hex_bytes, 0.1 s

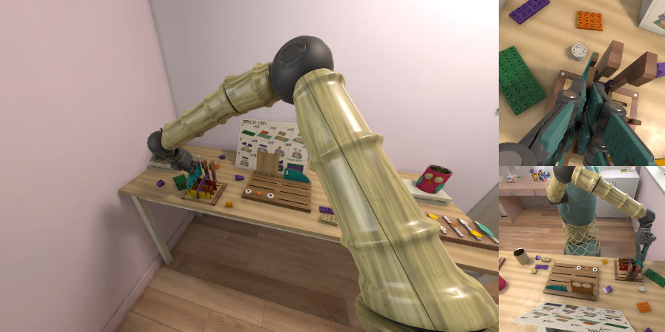R -267 430 652, 15 81 56, 97 0 -25, 5. Base. Head -8 33. Camera 571, 0 54 84, 100 0 0

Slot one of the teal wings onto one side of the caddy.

7CA802846800800800FFF800800800800800
